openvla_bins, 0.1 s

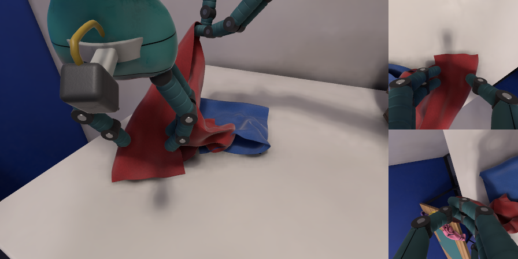R 18 -163 292, -63 39 67, 50 86 -3, 0, tips 0 3 142, 12 0 146, -12 3 148. L -57 7 225, 1 67 74, -100 6 -4, 42, tips 0 30 145, 12 -29 147, -12 -29 147. Base. Head 26 35. Camera 192, 0 -82 -58

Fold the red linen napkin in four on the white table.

128 128 128 128 128 128 0 128 128 128 128 128 128 128 128 128 128 128 128 128 128 128 84 128 128 128 128 128 128 128 128 128 128 128 128 128 128
